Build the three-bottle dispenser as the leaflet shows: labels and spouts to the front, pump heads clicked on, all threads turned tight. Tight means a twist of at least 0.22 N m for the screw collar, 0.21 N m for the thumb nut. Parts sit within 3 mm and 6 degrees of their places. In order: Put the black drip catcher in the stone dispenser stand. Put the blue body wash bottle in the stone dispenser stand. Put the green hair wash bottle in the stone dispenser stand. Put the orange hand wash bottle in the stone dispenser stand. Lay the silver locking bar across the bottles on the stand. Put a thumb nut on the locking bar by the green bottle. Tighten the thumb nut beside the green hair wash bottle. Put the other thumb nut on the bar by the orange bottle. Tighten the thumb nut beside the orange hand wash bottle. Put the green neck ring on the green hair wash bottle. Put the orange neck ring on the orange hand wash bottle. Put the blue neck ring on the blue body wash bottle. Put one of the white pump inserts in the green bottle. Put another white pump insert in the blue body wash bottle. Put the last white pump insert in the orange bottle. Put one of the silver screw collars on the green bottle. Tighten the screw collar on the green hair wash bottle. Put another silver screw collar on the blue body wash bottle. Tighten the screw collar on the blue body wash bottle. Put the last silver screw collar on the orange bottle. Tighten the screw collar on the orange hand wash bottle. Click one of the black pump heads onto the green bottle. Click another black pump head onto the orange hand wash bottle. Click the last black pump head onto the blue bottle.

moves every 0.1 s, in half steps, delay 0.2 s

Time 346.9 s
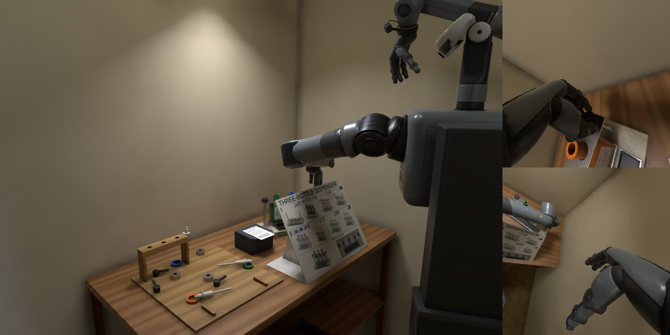C513 R640488562535592483490522597096t517487622i529606623m506607625r482607621e701466508 L584620649499600500462499408021t517472624i525434625m506436624r487458558e543554546

L501504502499566498500
L502504499499554498500
L503504501500530500500
hold
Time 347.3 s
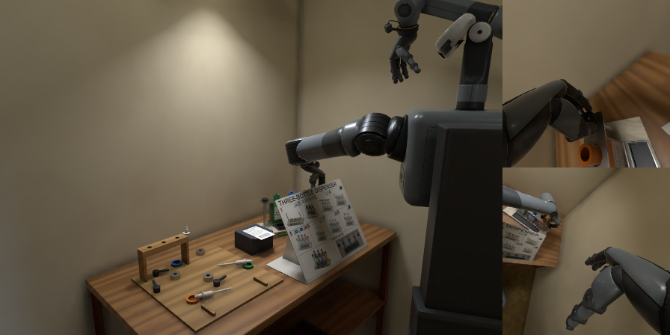C513 R641488563535592483490522597096t517487622i529606623m506607625r482607621e701466508 L584619649500600500422500438021t517472624i525434625m506436624r487458557e549554551

hold
hold
L503504501t500488497i500505499m500504499
Lt500498500i500501500m500501500
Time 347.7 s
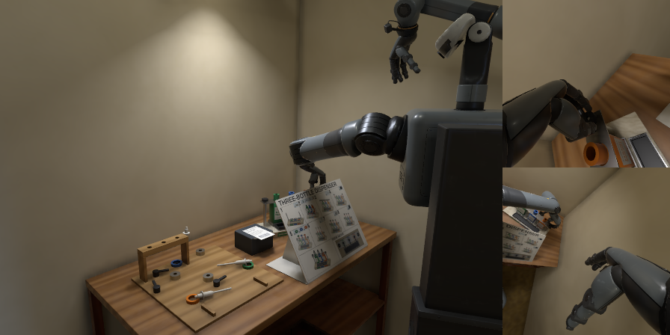C513 R640488563535592482490522597096t517487622i529606623m506607625r482607621e701466508 L584619649500600501414500449021t517472624i525434625m506436624r487458557e552554554

Lt500501500i500499500m500499500
L503504501498494501500t500501500i500498500m500498500
L500504500498472501500t500501500i500498500m500498500
L498502501500448500500t500502500i500497500m500497500
L500500500502438499500t500503500i500497500m500496500
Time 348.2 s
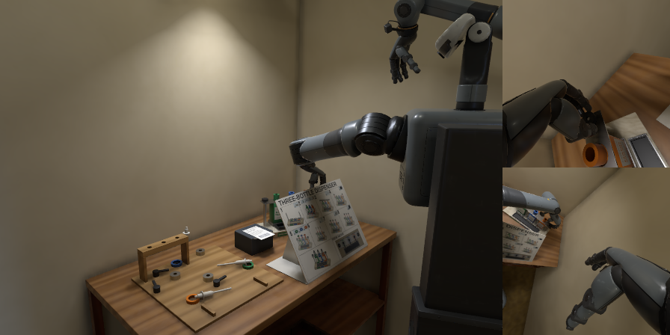C513 R641488563535592482490522597096t517487622i529606623m506607625r482607621e701466508 L584620650499600500417499444025t517475624i525433625m506434624r487458557e552554554

L502498499503434501500t501503499i500497500
L503500501503430501500t500502500r500501502e480512473
L503500501502424499500t500500499m500499500r500501505
L501500502502416499500t499499500m500499500r500502506
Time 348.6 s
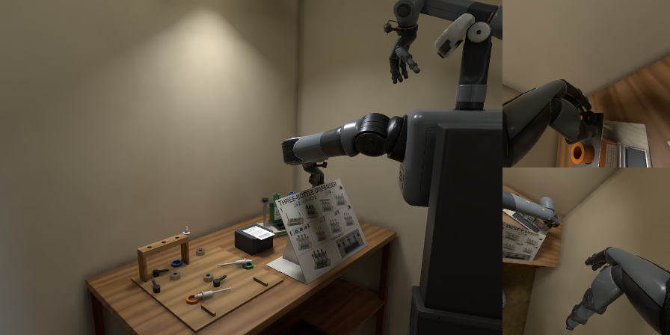C513 R640488563535592482490522597096t517487622i529606623m506607625r482607621e701466508 L584620649499600499451499413032t518478624i526429625m506430624r487458557e544553548

L499498503503408501500m500499500r500501506
L498500501503404501500r500500505
L501498502503400501500
L503498501503402501500
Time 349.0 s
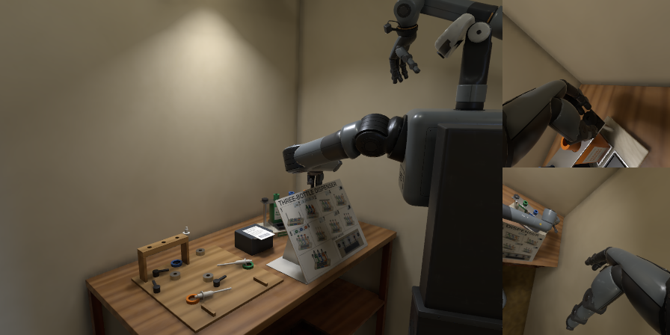C513 R640488563535592482490522597096t517487622i529606623m506607625r482607621e701466508 L584620650500600499514499401032t517478623i526429625m506429624r487460564e545559545

L502500499501402502500
L499500498498402501500
L501498497498408501500
L502498496498442501500e561492532
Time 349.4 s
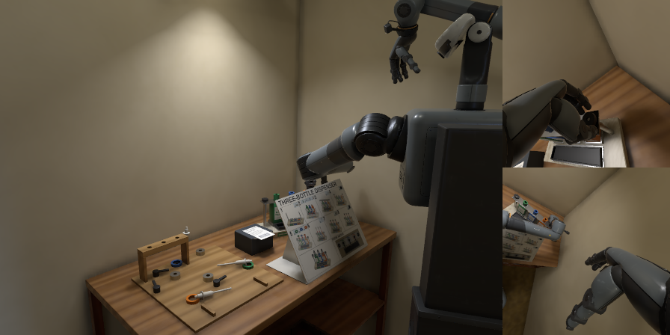C513 R640488563535592482490522597096t517487622i529606623m506607625r482607621e701466508 L584620650501600501577500437032t517478624i526429625m506429624r487459566e559567552

hold
hold
hold
hold
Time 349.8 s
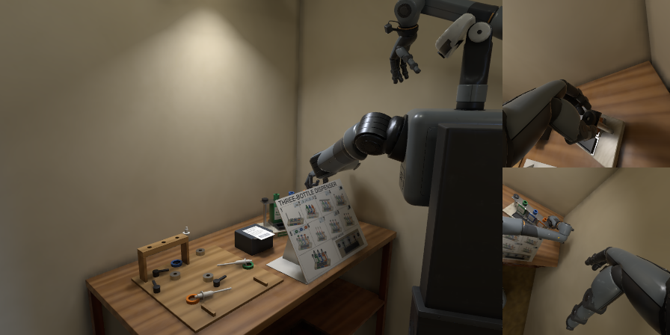C513 R641488563535592482490522597096t517487622i529606623m506607625r482607621e701466508 L584620650500600500594500467032t517478624i526429625m506429624r487459566e571567558

hold
Lt500495500i499505500m500504500
hold
Lt500495500i499506500m500504500
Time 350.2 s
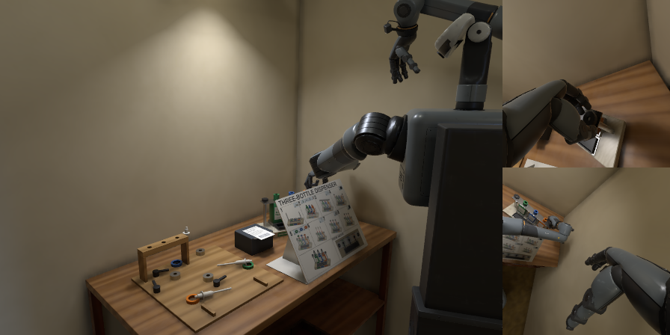C513 R640488563535592482490522597096t517487622i529606623m506607625r482607621e701466508 L584620650500600500594500467032t517477624i526429625m506429624r487459566e571567558

Lt500501500i499506500m500504500
Lt500501500i500501500m500504501
Lm500505500
Lt500498500i500504499m500500499
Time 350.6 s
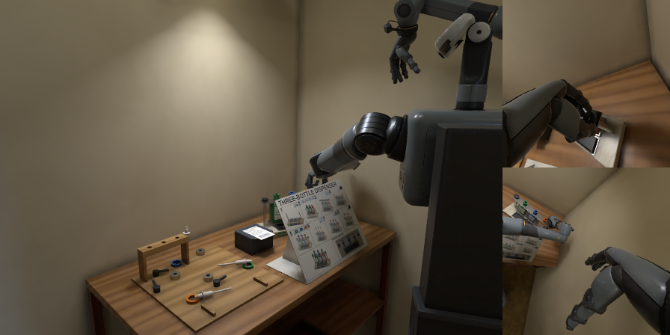C513 R640488563535592482490522597096t517487622i529606623m506607625r482607621e701466508 L584620650500600500594500467024t517475624i525434625m506435624r487459566e571567558

Lt501491498i499508498m500502498r500500499
Lt501486497i499509498m500504498r500500497
L502500499i499509498m500506498
L500500500500522500500t501487497r500500497
L501502502500562500500i499510497r500500497
L500502500500588500500t502486496m500506498r500500497
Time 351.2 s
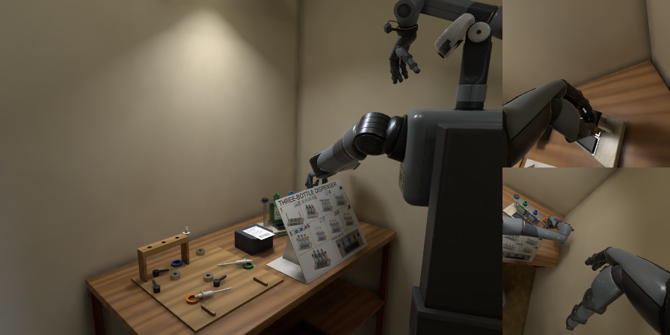C513 R640488563535592482490522597096t517487622i529606623m506607625r482607621e701466508 L584620650500600500594500465021t516473623i525435625m506436624r487459564e571567558

L498502501500598500500t502484496i499511497r500500497
L498502501498600501500t502482495m500507497r500500497e420472461
L498504501498600501500i499511497
L498504501499598498500r500499498
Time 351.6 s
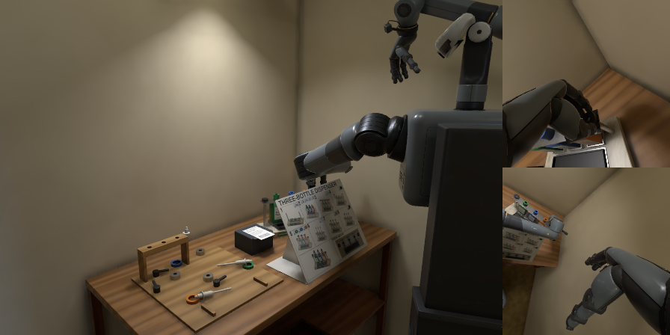C513 R640488563535592482490522597096t517487622i529606623m506607625r482607621e701466508 L584620650500600500552500415021t516473624i525436625m506437624r487459560e556566550

L500504500499596498500m500506498
L498504501497590499500
L498504501497582499500r500499499
L497504499499574498500
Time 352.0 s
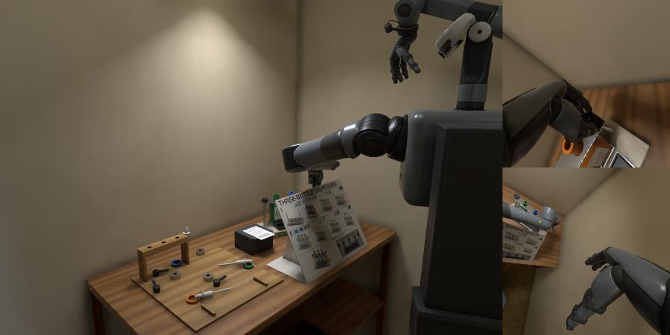C513 R640488563535592482490522597096t517487622i529606623m506607625r482607621e701466508 L584620649499600500482500402021t516473623i525436625m506437624r487458558e544559545

L497504499499568498500
L499504498497566499500
L499504498497566499500
L500504500499552498500
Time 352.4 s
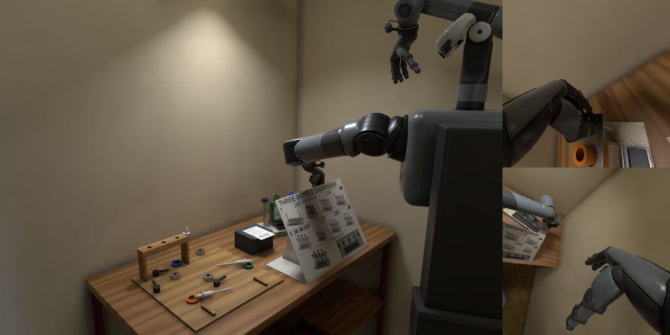C513 R641488563535592482490522597096t517487622i529606623m506607625r482607621e701466508 L584619649500600500433500426021t516473623i525435625m506437624r486458557e545554548

L502504499500526500500
hold
hold
L500504500497500499500
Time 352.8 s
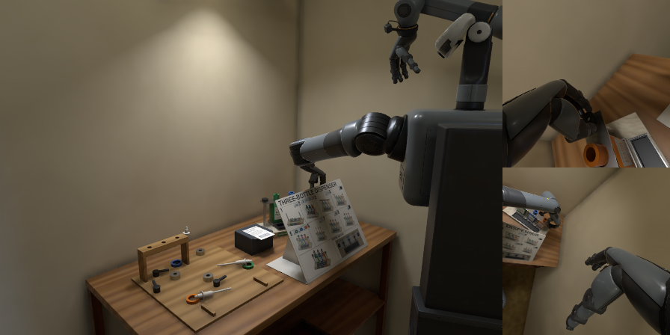C513 R641488563535592482490522597096t517487622i529606623m506607625r482607621e701466508 L584619650500600501414501449021t516473623i525436625m506437624r486458557e552555553

hold
hold
Lt501490498i499506499m500503499
Lt500499500i500501500m500501500
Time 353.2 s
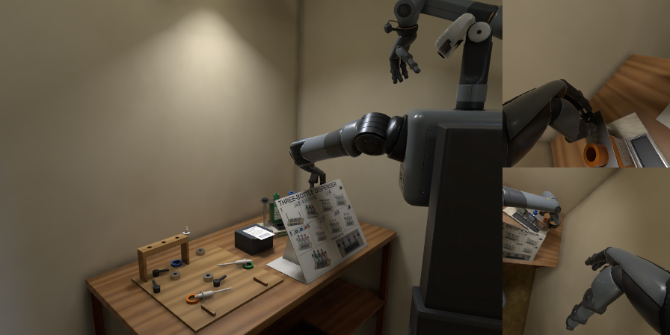C513 R640488563535592482490522597096t517487622i529606623m506607625r482607621e701466508 L584619650500600500414501449021t516474624i525435625m506437624r486458557e552555554

Lt500501500i500499500m500499500
L499504498498494501500t500501500i500499500m500498500
L497504499499472503500t500501500i500498500m500498500
L498504501501448502500t500502500i500497500m500497500
L498500501502436499500t500504500i501493499m500495500r500501503
L500498500502432499500i500495499m500495500r500502506
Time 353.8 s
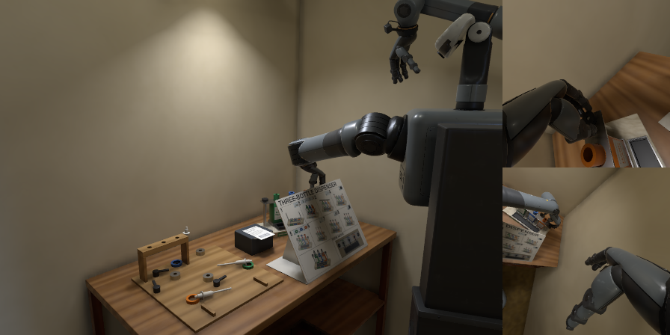C513 R641488563535592482490522597096t517487622i529606623m506607625r482607621e701466508 L584620650499600500422499437026t516476624i525433626m506435624r486458557e550554552

L503498501503430501500t501501500i500498500r500502507e480510477
L503500501503424501500r500501506
L503500501502414499500i500501500r500500504
L501500502502408499500t500499500
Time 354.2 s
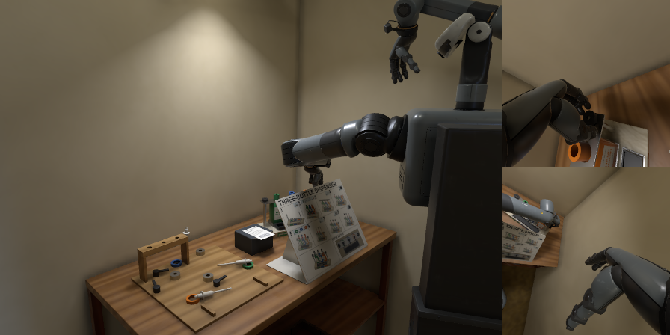C513 R640488563535592482490522597096t517487622i529606623m506607625r482607621e701466508 L584620649500600499464499407034t517479624i526428625m506429624r487460563e543554546

L499498503503404501500
L501498502503400501500
L503498501501402502500
L502498499499402503500
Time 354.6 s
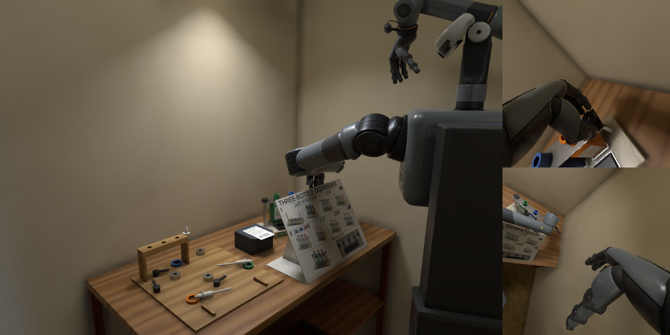C513 R640488563535592482490522597096t517487622i529606623m506607625r482607621e701466508 L584620650501600500532499405032t517478624i526429625m506429624r487460566e547562546

L500498500499402503500
L502498499499408503500
L502498496499444503500
L502500496498480501500
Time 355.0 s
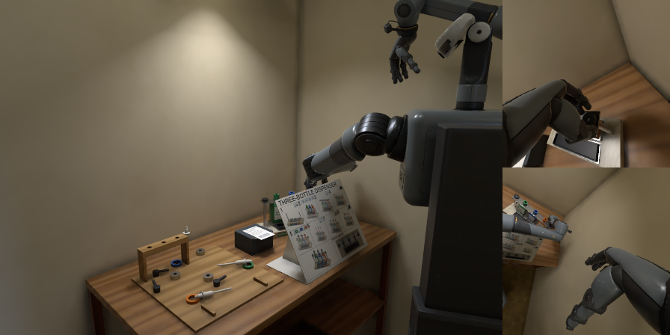C513 R641488563535592482490522597096t517487622i529606623m506607625r482607621e701466508 L584620650501600501587500452032t517478624i526429625m506429624r487460566e564568554

hold
L499498498
hold
hold
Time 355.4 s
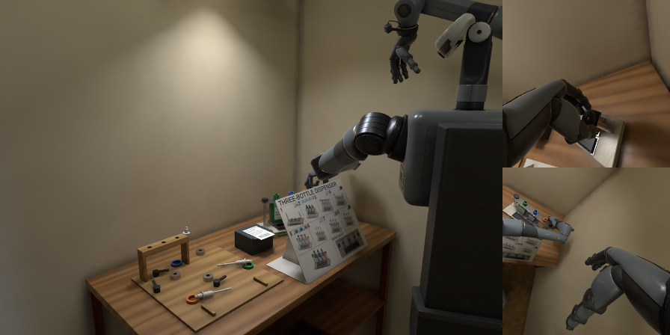C513 R640488563535592482490522597096t517487622i529606623m506607625r482607621e701466508 L584620650500600500594500467032t517478624i526429625m506429624r487460566e573568558

Lt500494500i499505500m500504500
hold
Lt500495500i499505500m500504501
Lt500500499i499506500m500504501
